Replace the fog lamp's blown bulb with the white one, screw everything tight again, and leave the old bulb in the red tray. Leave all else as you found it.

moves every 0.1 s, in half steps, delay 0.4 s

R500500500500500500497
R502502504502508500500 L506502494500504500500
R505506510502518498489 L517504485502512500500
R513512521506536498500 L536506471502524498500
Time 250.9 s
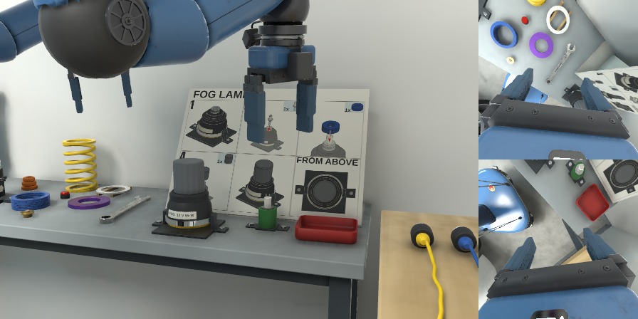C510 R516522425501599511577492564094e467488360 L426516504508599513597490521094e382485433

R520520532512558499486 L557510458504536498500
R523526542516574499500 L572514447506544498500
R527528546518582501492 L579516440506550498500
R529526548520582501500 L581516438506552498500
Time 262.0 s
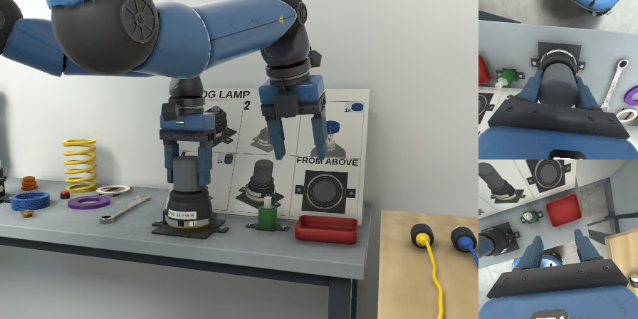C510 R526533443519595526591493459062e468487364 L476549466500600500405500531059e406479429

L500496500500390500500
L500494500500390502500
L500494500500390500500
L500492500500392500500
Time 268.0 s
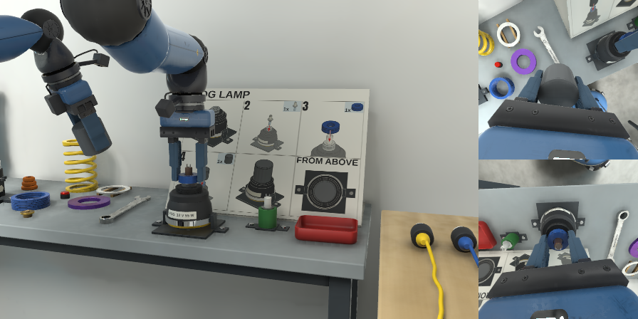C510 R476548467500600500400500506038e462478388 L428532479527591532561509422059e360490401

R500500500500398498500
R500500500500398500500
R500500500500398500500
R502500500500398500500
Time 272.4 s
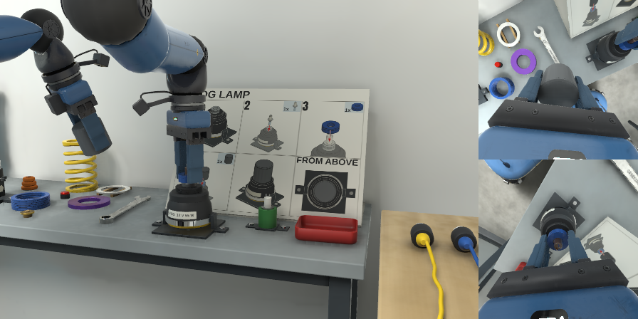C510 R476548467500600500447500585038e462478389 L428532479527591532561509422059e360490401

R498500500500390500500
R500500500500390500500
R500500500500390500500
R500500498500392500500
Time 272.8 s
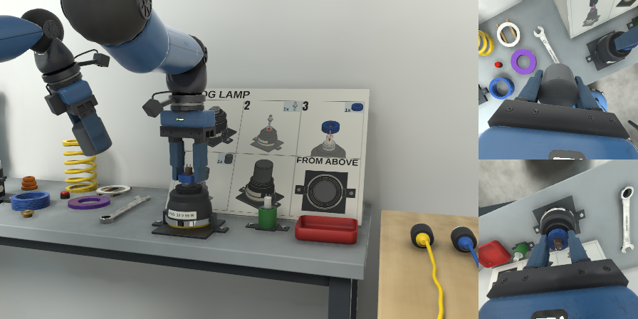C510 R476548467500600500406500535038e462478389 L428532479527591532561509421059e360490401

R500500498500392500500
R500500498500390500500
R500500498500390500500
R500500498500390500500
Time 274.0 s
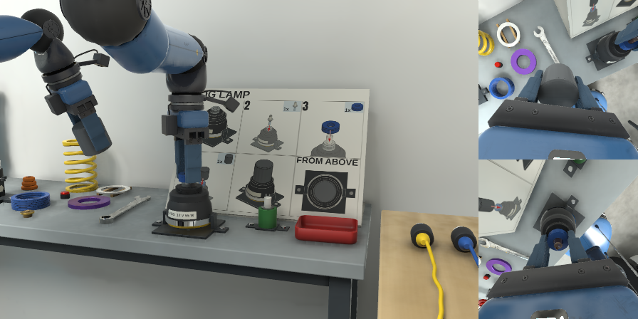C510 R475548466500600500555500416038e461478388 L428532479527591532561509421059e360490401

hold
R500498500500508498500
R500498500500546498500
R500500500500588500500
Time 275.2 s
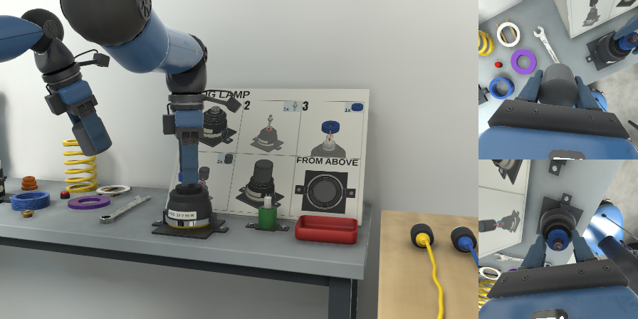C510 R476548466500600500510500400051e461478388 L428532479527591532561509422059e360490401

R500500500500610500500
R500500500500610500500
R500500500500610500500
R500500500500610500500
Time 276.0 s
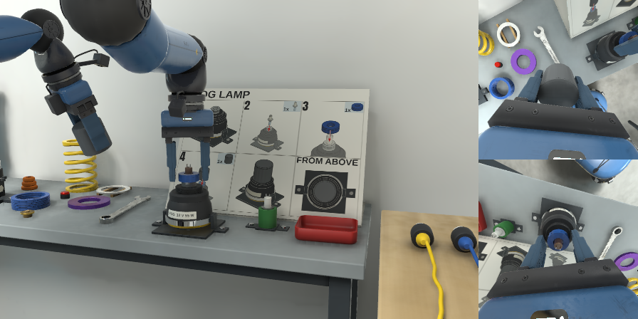C510 R476548467501600500400501500051e461478388 L428532479527591532561509422059e360490401

R500500498500564502500
hold
R500500500500504500500
R500500500500500500460
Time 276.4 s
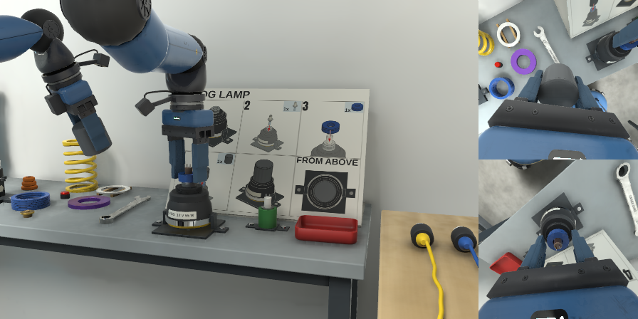C510 R476548467501600500432500573051e461478389 L428532479527591532561509422059e360490401

R498498500500500500460
R500498500500500500460
R500500500500498500460
R500500500500500500490
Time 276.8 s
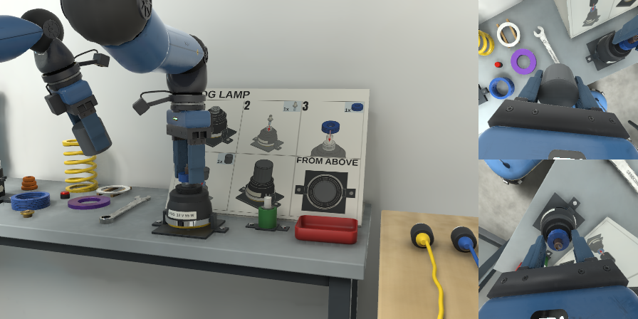C510 R476548467500600500447500585051e462478389 L428532479527591532561509422059e360490401

R500500500500500500490
R500500500500492500490
R500500500500454500500
R500500500500412500500
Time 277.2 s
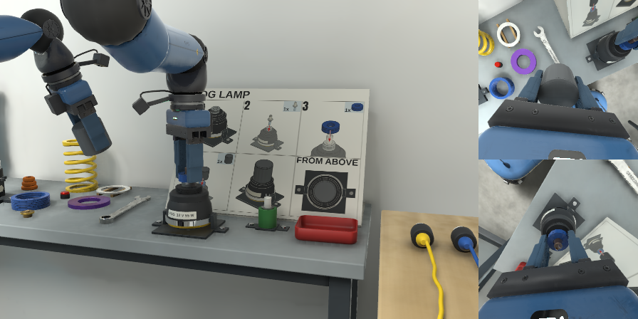C510 R476548467500600500447500585038e462478389 L428532479527591532561509422059e360490401

R500500500500394500500
R500500500500392500500
R500500500500390500500
R500500500500390500500
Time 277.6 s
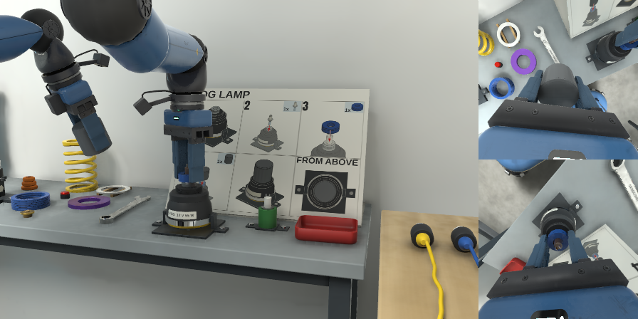C510 R476548467500600500421500562038e462478389 L428532479527591532561509422059e360490401

R500500500500390500500
R500498500500390500500
R500498500500390500500
R500496500500392500500
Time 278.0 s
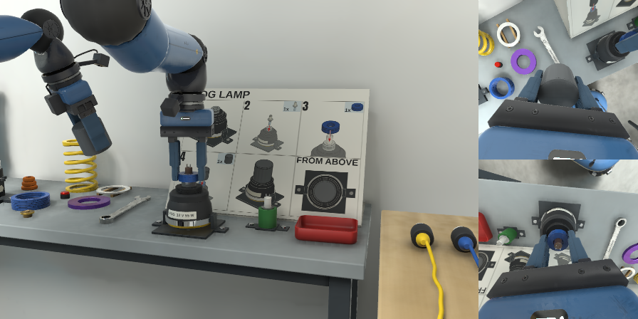C510 R476548467500600500401500483038e461478389 L428532479527591532561509422059e360490401

R500494500500392500500
R500494500500390500500
R500492500500390500500
R500490500500390500500
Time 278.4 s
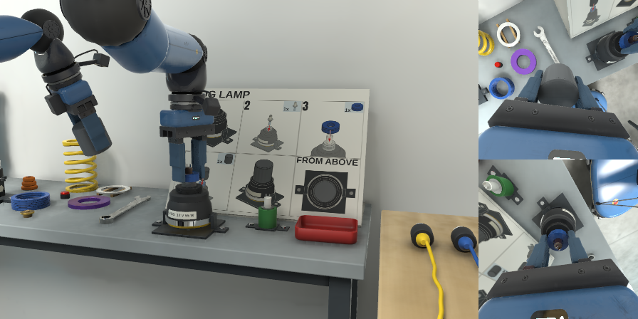C510 R476547467500600500438500422038e461478388 L428532479527591532561509422059e360490401

R500490500500390500500
R500488500500390500500
R500492498500392498500
R498498498500398498500
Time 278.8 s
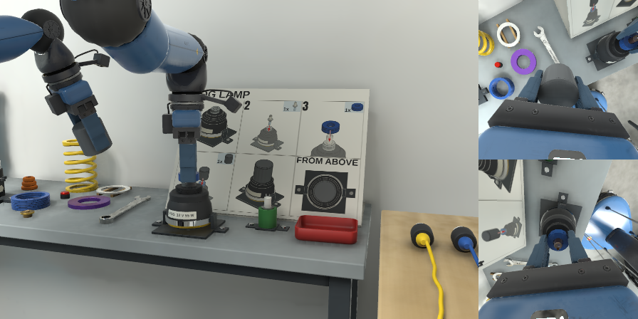C510 R476547467500600500526500403038e461479388 L428532480527591532561509422059e360490401

R498496500500436500500
R500494500
hold
R500498498498500500500
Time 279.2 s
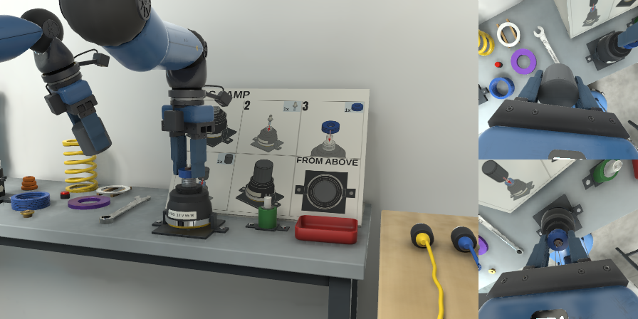C510 R476546467501600501583500445038e461478388 L428532479527591532561509422059e360490401

hold
hold
R500492500
R500482498
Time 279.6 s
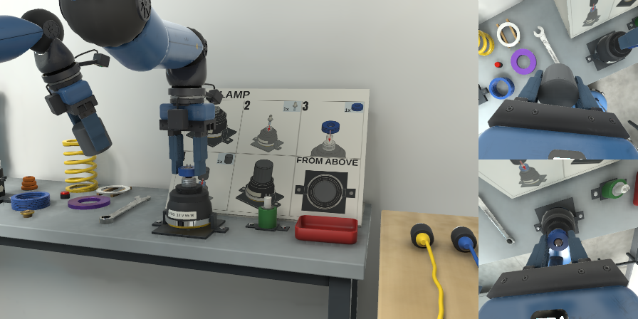C510 R476545467500600500592500461038e461479388 L428532479527591532561509421059e360490401

R506472494500508500500
R515466489500520500500
R532470478500544500500
R550482468500566500500
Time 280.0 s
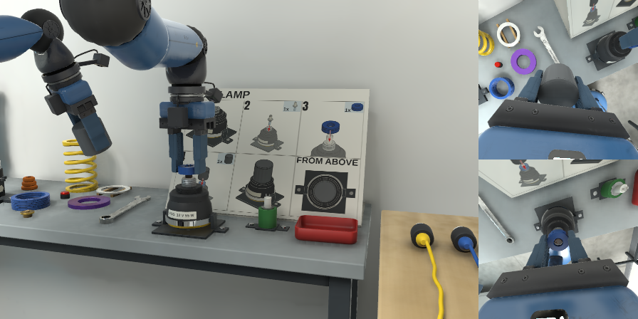C510 R476543467500600500592500461038e461478388 L428532479527591532561509422059e360490401

R565494457500586500500
R574504451500600500500
R569516455500604500500
R561530460500602500500
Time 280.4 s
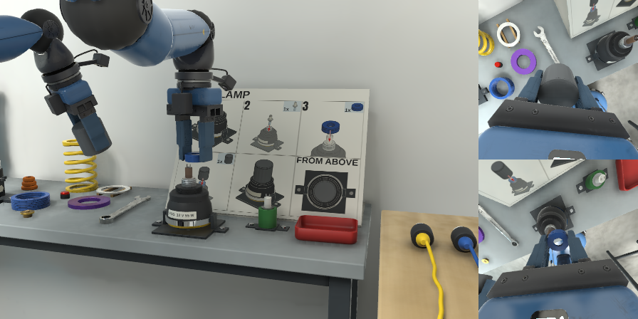C510 R481537463500600500580500440038e462480386 L428532479527591532561509421059e360490401

R546552469500598500500
R532570478500592498500
R521580483500582498500
R515584489500568500500
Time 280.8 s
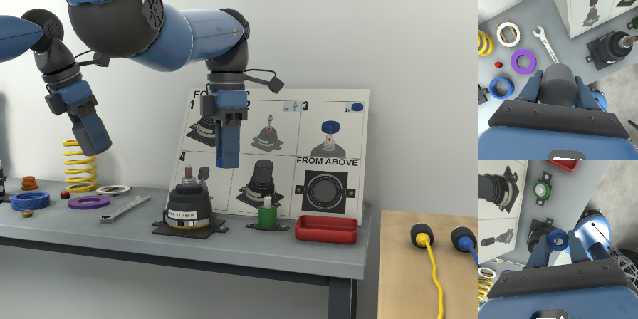C510 R496539453500600500517500401038e467482379 L428532479527591532561509421059e360490401

R510578495500546500500
R506568498500526500500
R502550500500512498500
R500534498
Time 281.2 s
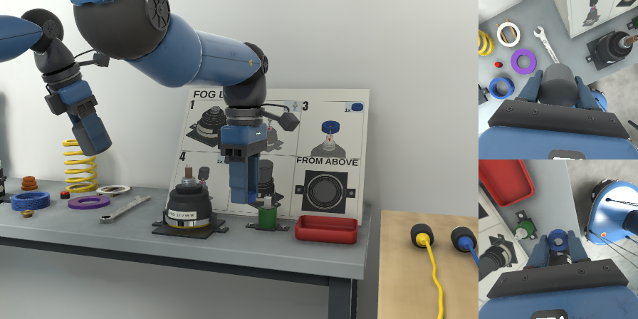C510 R503555448500600500453500412038e469483377 L428532479527591532561509422059e360490401

R500520500502500500500
R500510500502500500518
hold
R498500500
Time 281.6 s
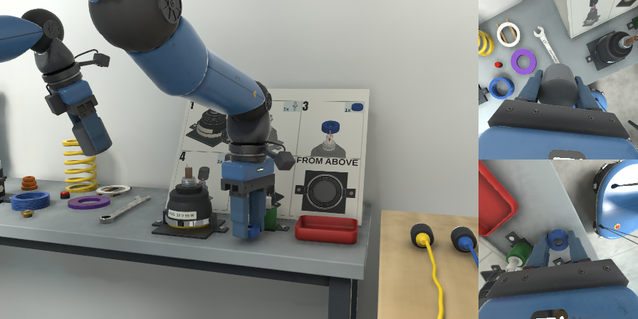C510 R504569448500600500438500422038e471481381 L428532479527591532561509422059e360490401

hold
R500500500
hold
hold
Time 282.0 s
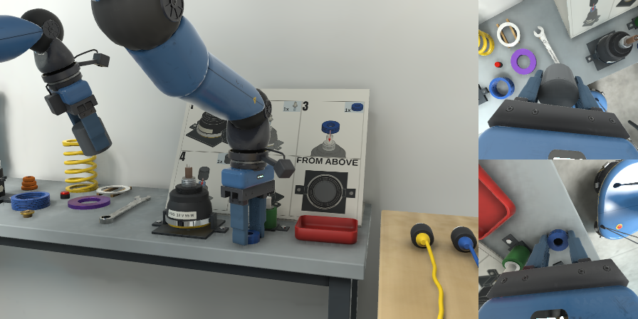C510 R504571448500600500437501422039e472480382 L428532479527591532561509422059e360490401

hold
R500486498
R500468500
R500442500502510500500
R500418502504522500495
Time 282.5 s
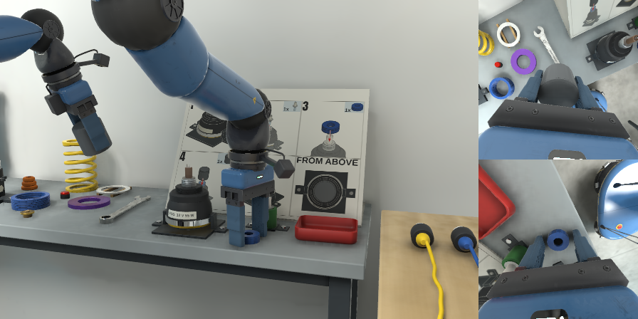C510 R504571448500600500438501422056e472480382 L428532479527591532561509422059e360490401

R498404502510542501500
R496400506514560501491
R481410515518566503500
R462426525520566505487
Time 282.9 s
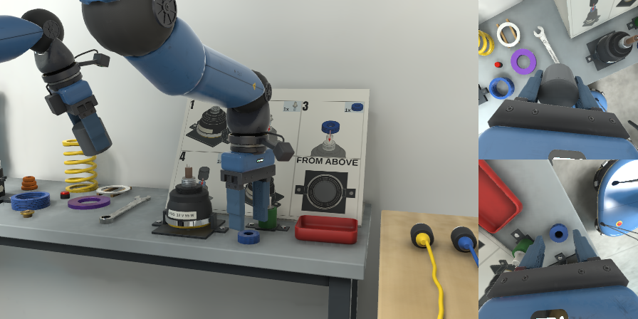C510 R504562448501600502434502425056e470482379 L428532479527591532561509421059e360490401

R437448540520560507500
R420466552520554507496
R414476556522550508500
R416482552521546510500
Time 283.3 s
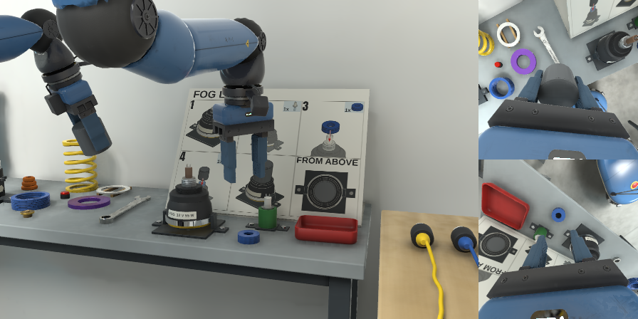C510 R501542450502599513408507461043e466485371 L428532479527591532561509422059e360490401

R435494539515536509500
R456504527510524507500
R479510515506512504500
R494510504504504502500
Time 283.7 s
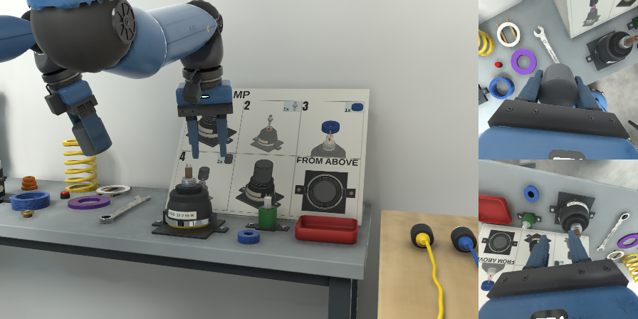C510 R484534462505596527400505501039e461486369 L428532479527591532561509422059e360490401

hold
hold
hold
R500508500500500500497
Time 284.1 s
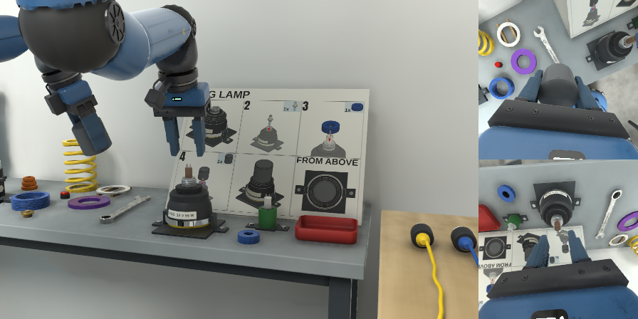C510 R476535467506594532402500517039e458487369 L428532479527591532561509422059e360490401

R500520500500500500495
R500532500
R500538500
R500532500
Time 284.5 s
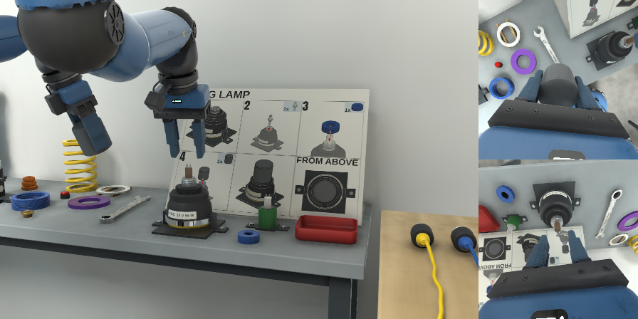C510 R476536467506594533402500517039e458487369 L428532479527591532561509422059e360490401

R500522500500500500495
R500512500
R500502500500500500495
hold
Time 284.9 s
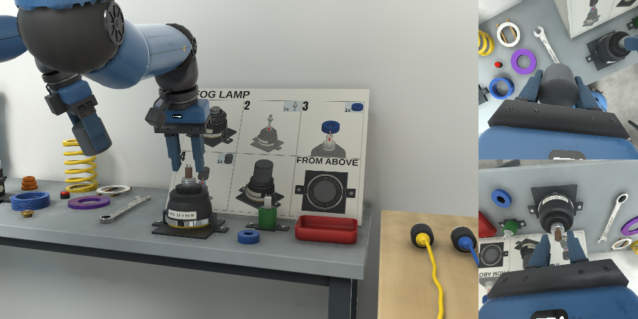C510 R476543467506594533402500517034e458487369 L428532479527591532561509422059e360490401

R500500498500500500495
hold
R500500500500500500495
hold
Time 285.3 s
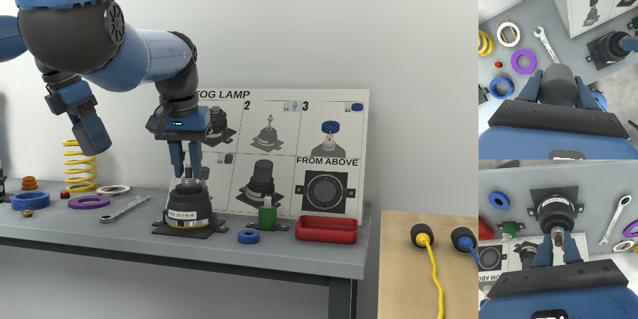C510 R476545467506594533402500517024e458487369 L428532479527591532561509422059e360490401

R500498500500500500496
hold
R500498500500500500496
R500492500
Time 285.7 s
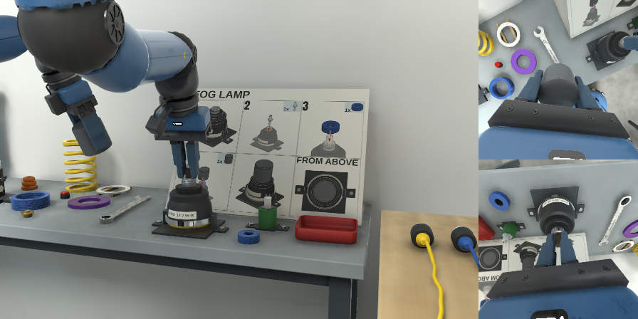C510 R476545467506594533402500517014e458487369 L428532479527591532561509422059e360490401

R500482500500500500496
R500470500
R500458500500502500500
R504452498502508502500
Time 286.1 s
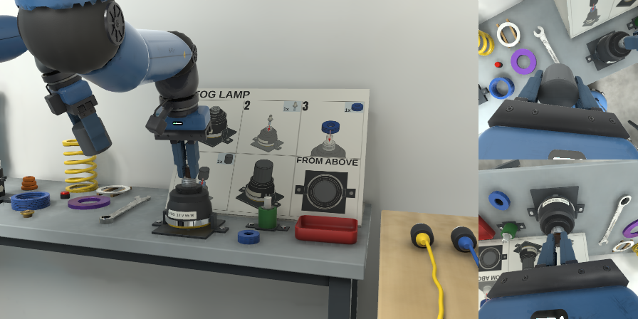C510 R476545467506594533402500517013e458487369 L428532479527591532561509422059e360490401

R512454497504518506500
R529466492507540513500
R547480489511562519500
R561492484516582527500
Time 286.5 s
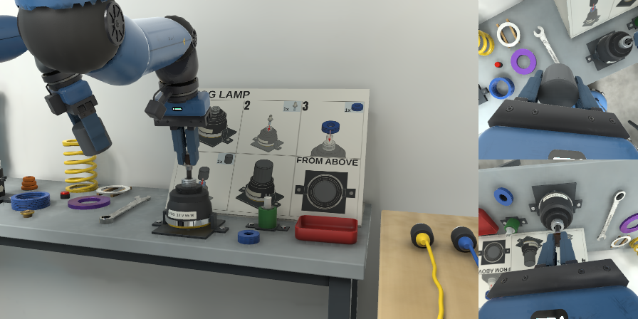C510 R476536466506594533402499520013e458487369 L428532479527591532561509422059e360490401

R572500481520596534500
R576504479521600538500
R576502479523600540500
R574502479523600542500
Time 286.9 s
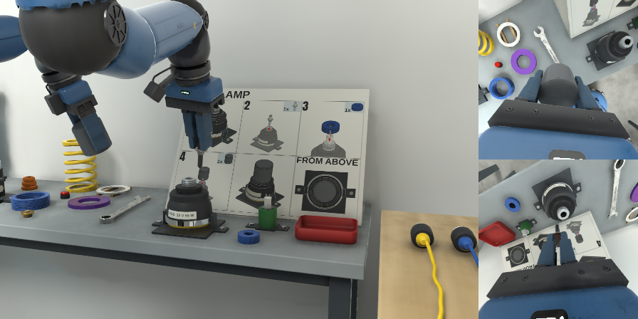C510 R484531465508593537416486552013e459487367 L428532479527591532561509421059e360490401

R574504479525598544500
R574506481527596546500
R574510481529594548500
R572516481529592548500
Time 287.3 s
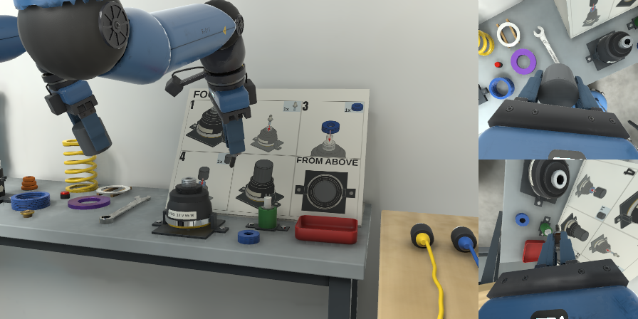C510 R502532460512588545492455589013e461488361 L428532479527591532561509421059e360490401

R568524481528592550500
R566530481530588552500
R565534483532586554500
R561534484530578550500
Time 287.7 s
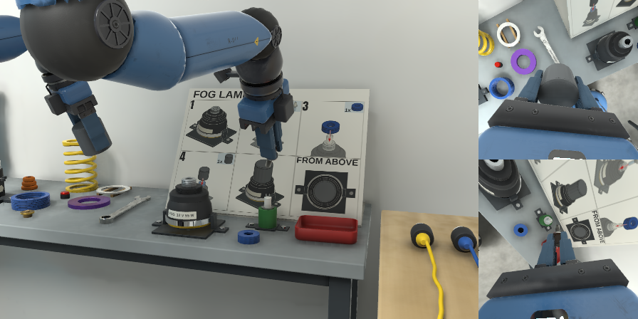C510 R517534456516584553559449563013e463489359 L428532479527591532561509421059e360490401

R551534486527566546500
R537530489520548534500
R523524494511530521500
R510518497505514510500
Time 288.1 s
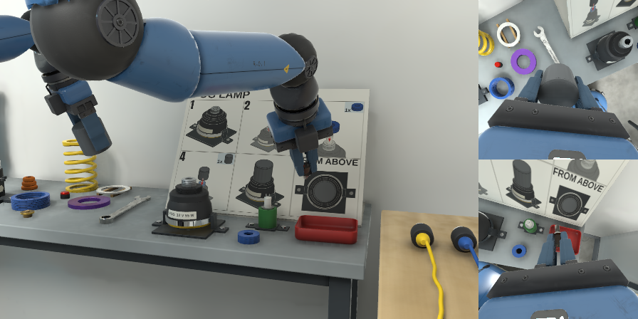C510 R531541452520578560597476499013e466488358 L428532479527591532561509422059e360490401

R502512498
hold
hold
hold
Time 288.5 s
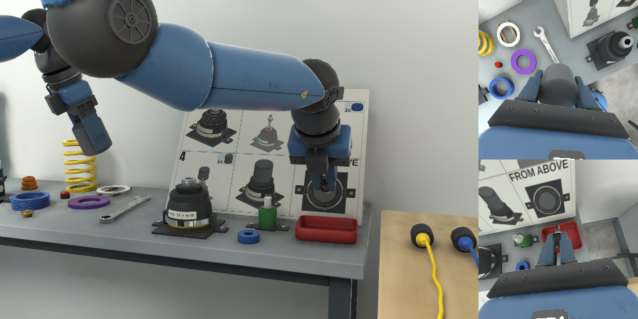C510 R539547450522575563594500467013e469488359 L428532479527591532561509422059e360490401

R500514502
R502530506
R503544508
R504554506500500498500
R502550504
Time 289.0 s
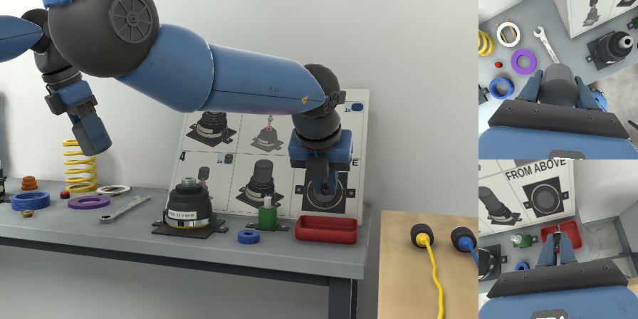C510 R539548450522575563594500466013e469488359 L428532479527591532561509422059e360490401

R502540502
R500528500
R498516500500502500519
R498508500
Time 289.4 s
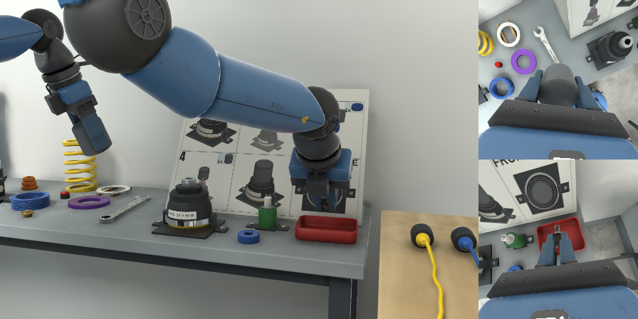C510 R539558451523574563594500466013e472486362 L428532479527591532561509422059e360490401

hold
hold
hold
R500500498
